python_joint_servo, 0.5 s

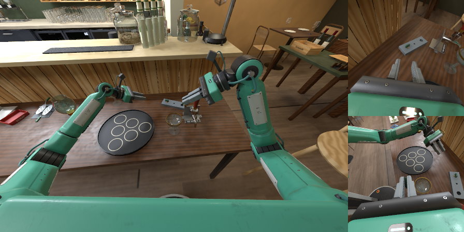R joints 48 22 -23 122 -92 95 -14, 474 -38 300, 0 81 -59, 100 0 0, 7. L joints 41 40 -32 91 -94 60 -38, 709 209 126, 43 -73 -53, -86 -51 0, 30. Torso joints 580. Base. Camera 135 3 589, 67 1 -75, 1 -100 0
right.servo_j([0.836, 0.383, -0.400, 2.138, -1.600, 1.651, -0.245])
right.gripper.move(0.007)
left.servo_j([0.719, 0.703, -0.556, 1.586, -1.635, 1.042, -0.660])
left.gripper.move(0.030)
torso.move(0.580)
base.move(0.000, 0.000, 0.000)

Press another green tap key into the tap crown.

right.gripper.move(0.000)
left.servo_j([0.718, 0.703, -0.556, 1.587, -1.635, 1.041, -0.660])
left.gripper.move(0.029)
base.move(0.000, 0.019, -0.095)
